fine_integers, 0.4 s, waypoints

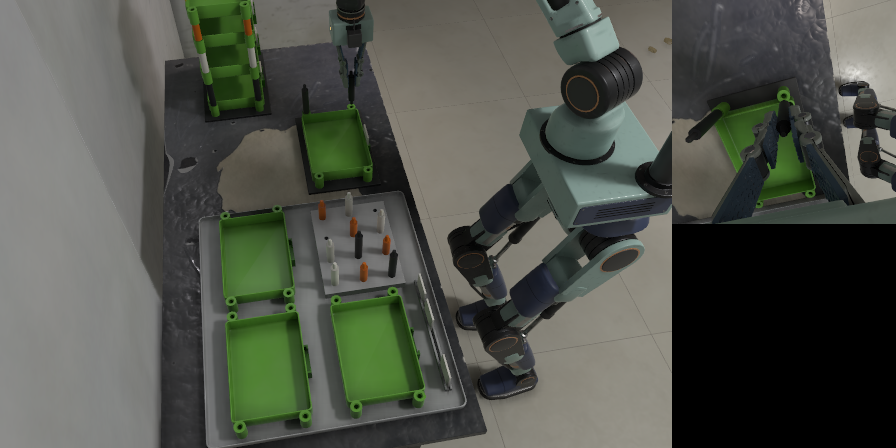R 431 -388 142, -1 0 -100, -100 -1 1, 15. Base. Camera 653 800 1128, -9 -60 -80, -99 16 -1
43126,-38820,14166,22216,-22059,-82,1550,0,0,0

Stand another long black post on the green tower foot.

43051,-39100,13630,22147,-22105,98,0,-29,11,-2
